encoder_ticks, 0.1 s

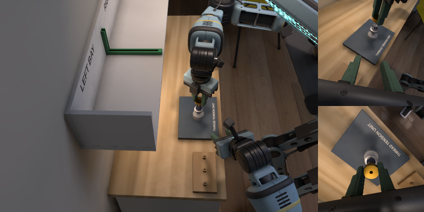R joints 128 18 -85 96 -85 97 -154, 493 -34 113, 0 -1 -100, -79 61 -1, 27. L joints 75 55 -33 135 -94 66 -6, 436 129 131, 27 -74 -62, -94 -34 -1, 42. Torso joints 320. Base. Camera 582 700 1020, 5 -62 -78, -100 -1 -6
3504,2250,1084,3137,1085,3148,298,27,2903,2677,1676,3581,981,2800,1981,42,320,0,0,2048

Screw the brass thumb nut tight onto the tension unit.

3502,2251,1082,3138,1083,3147,298,1,2903,2677,1676,3581,981,2800,1982,42,320,0,0,2048
